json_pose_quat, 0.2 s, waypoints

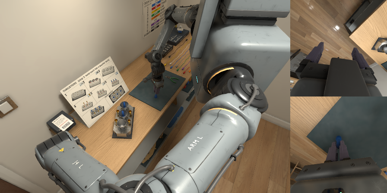R 224 -320 73, 0 0 -100, 50 -87 0, 13. L 481 374 269, 0 0 -100, 0 -100 0, 94. Base. Camera 249 529 951, 5 -67 -74, -100 -7 0
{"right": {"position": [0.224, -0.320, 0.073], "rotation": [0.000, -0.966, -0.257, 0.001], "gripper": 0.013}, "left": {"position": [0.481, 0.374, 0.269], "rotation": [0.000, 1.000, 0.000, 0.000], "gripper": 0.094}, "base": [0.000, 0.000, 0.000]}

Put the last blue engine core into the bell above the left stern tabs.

{"right": {"position": [0.226, -0.316, 0.078], "rotation": [0.000, -0.962, -0.274, 0.001], "gripper": 0.000}, "left": {"position": [0.480, 0.374, 0.269]}}
